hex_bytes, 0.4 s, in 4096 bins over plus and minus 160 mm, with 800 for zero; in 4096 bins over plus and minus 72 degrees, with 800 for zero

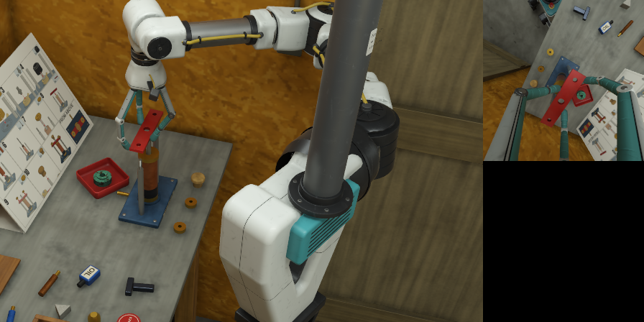R -134 1030 1241, 0 100 0, -98 0 21, 66, tips 0 -13 200, 44 28 199, -44 28 199. Base. Camera 2078, 5 66 75, 100 -8 0

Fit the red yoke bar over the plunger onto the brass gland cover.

7FC7E7859800800800B4F800800800800800800800800800800800800
